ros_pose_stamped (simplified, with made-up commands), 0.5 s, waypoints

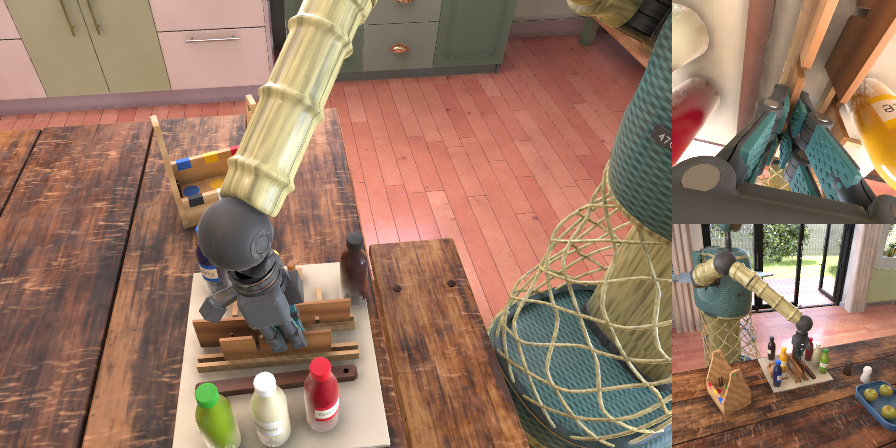R 845 -5 73, -18 6 -98, -30 -96 0, 4. Camera 941 412 741, -27 -65 -71, -92 39 0
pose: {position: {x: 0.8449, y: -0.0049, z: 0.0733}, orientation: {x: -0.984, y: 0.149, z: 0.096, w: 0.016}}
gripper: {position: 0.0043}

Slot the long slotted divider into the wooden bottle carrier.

pose: {position: {x: 0.8448, y: -0.0181, z: 0.1895}, orientation: {x: -0.984, y: 0.149, z: 0.096, w: 0.016}}
gripper: {position: 0.0005}
